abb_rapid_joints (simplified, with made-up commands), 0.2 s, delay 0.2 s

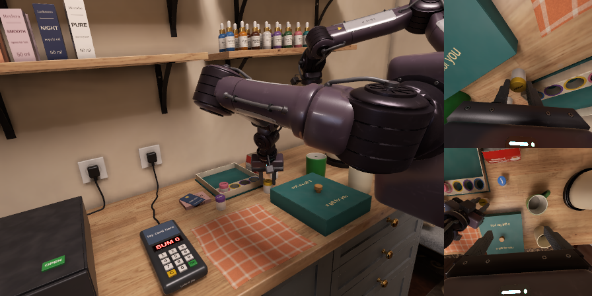R joints 136 24 -127 94 -72 40 153, 508 -143 255, 0 0 -100, 0 -100 0, 110. L joints 101 19 -119 89 -48 0 122, 563 13 45, 26 -23 -94, 64 77 -1, 34. Torso joints 790. Base. Camera -105 563 478, 83 -45 -32, -50 -86 -8
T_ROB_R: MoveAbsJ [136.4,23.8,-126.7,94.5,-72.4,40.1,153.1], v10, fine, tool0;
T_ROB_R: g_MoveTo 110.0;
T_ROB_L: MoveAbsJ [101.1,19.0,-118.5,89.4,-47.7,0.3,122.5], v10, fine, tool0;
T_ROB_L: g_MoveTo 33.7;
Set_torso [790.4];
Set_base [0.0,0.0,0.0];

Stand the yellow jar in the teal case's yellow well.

T_ROB_R: MoveAbsJ [136.4,23.8,-126.7,94.5,-72.5,40.1,153.2], v10, fine, tool0;
T_ROB_L: MoveAbsJ [103.9,19.6,-118.0,90.6,-49.1,2.3,123.3], v60, fine, tool0;
T_ROB_L: g_MoveTo 26.8;
Set_base [-0.1,0.1,0.0];
